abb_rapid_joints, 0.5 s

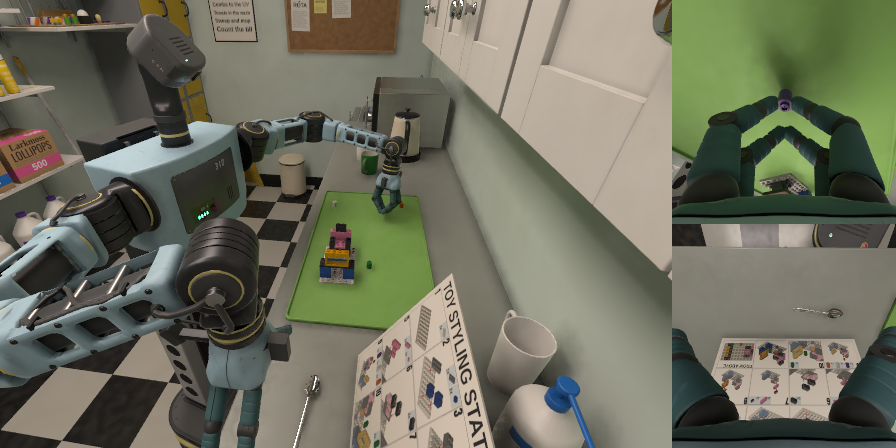R joints 99 67 -80 96 96 -108 -73, 466 -350 223, 0 0 -100, -25 97 0, 112, tips 19 -95 113, 19 94 113, -19 94 113, -19 -94 113. L joints 67 80 -72 86 -84 86 -9, 438 463 46, -4 -17 -99, 97 -23 0, 9, tips 19 14 130, 19 -12 131, -19 -4 130, -19 6 130. Torso joints 730. Base. Camera 646 -520 636, -31 77 -55, 93 37 0
T_ROB_R: MoveAbsJ [99.3,66.5,-79.5,96.5,96.0,-108.2,-73.5], vmax, fine, tool0;
T_ROB_R: g_MoveTo 111.7;
T_ROB_R: Set_thumb [18.6,-94.6,112.6];
T_ROB_R: Set_index [18.6,94.2,113.3];
T_ROB_R: Set_middle [-18.6,94.2,113.3];
T_ROB_R: Set_ring [-18.6,-94.2,113.3];
T_ROB_L: MoveAbsJ [66.6,80.2,-72.4,86.4,-83.7,85.6,-8.6], vmax, fine, tool0;
T_ROB_L: g_MoveTo 9.2;
T_ROB_L: Set_thumb [18.6,13.5,130.0];
T_ROB_L: Set_index [18.6,-11.9,130.7];
T_ROB_L: Set_middle [-18.6,-3.8,130.3];
T_ROB_L: Set_ring [-18.6,6.1,130.3];
Set_torso [729.9];
Set_base [0.0,0.0,0.0];

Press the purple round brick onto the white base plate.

T_ROB_R: MoveAbsJ [99.3,66.5,-79.5,96.4,95.9,-108.2,-73.5], vmax, fine, tool0;
T_ROB_R: Set_index [18.6,94.5,113.1];
T_ROB_R: Set_middle [-18.6,94.5,113.1];
T_ROB_R: Set_ring [-18.6,-94.5,113.1];
T_ROB_L: MoveAbsJ [72.9,82.2,-65.6,108.6,-79.8,97.4,2.7], vmax, fine, tool0;
T_ROB_L: g_MoveTo 0.0;
T_ROB_L: Set_thumb [18.6,-3.9,121.7];
T_ROB_L: Set_index [18.6,14.9,115.3];
T_ROB_L: Set_middle [-18.6,21.2,112.8];
T_ROB_L: Set_ring [-18.6,-18.9,113.6];
Set_base [-0.1,0.0,0.0];
